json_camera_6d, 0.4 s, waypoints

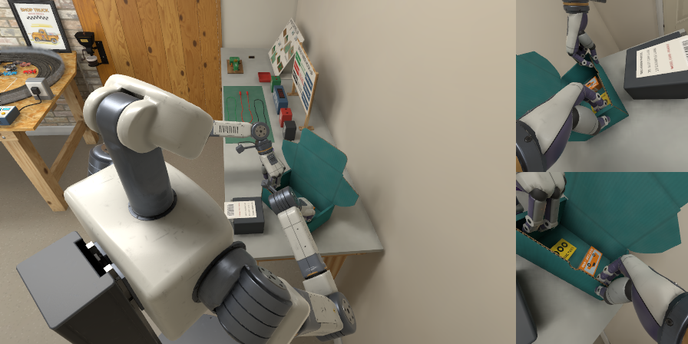R 137 171 1032, -6 70 71, 78 -41 47, 0, tips 15 41 124, 23 53 125, 6 53 125, -10 42 56, -22 42 51. L 46 51 1143, -6 71 70, -63 -57 53, 3, tips 15 -38 124, 24 -56 126, 7 -56 124, -11 -42 56, -22 -41 51. Base. Camera 915, 5 -71 -71
{"right": {"position": [0.137, 0.171, 1.032], "rotation": [-0.623, -0.580, 0.525, 0.780, -0.412, 0.471], "gripper": 0.000, "thumb": [0.015, 0.041, 0.124], "index": [0.023, 0.053, 0.125], "middle": [0.006, 0.053, 0.125], "ring": [-0.010, 0.042, 0.056], "little": [-0.022, 0.042, 0.051]}, "left": {"position": [0.046, 0.051, 1.143], "rotation": [-0.778, 0.410, -0.476, -0.625, -0.572, 0.530], "gripper": 0.003, "thumb": [0.015, -0.038, 0.124], "index": [0.024, -0.056, 0.126], "middle": [0.007, -0.056, 0.124], "ring": [-0.011, -0.042, 0.056], "little": [-0.022, -0.041, 0.051]}, "base": [0.000, 0.000, 0.000]}

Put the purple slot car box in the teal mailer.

{"right": {"position": [0.136, 0.172, 1.030], "rotation": [-0.615, -0.582, 0.532, 0.786, -0.404, 0.467], "gripper": 0.015, "thumb": [0.015, 0.030, 0.124], "index": [0.025, 0.065, 0.126], "middle": [0.006, 0.064, 0.125], "ring": [-0.010, 0.041, 0.058], "little": [-0.021, 0.041, 0.052]}, "left": {"position": [0.047, 0.051, 1.143], "rotation": [-0.784, 0.405, -0.469, -0.618, -0.577, 0.534], "gripper": 0.022, "thumb": [0.015, -0.027, 0.124], "index": [0.026, -0.068, 0.126], "middle": [0.008, -0.068, 0.125], "ring": [-0.011, -0.041, 0.058], "little": [-0.022, -0.040, 0.052]}, "base": [0.000, 0.000, 0.000]}
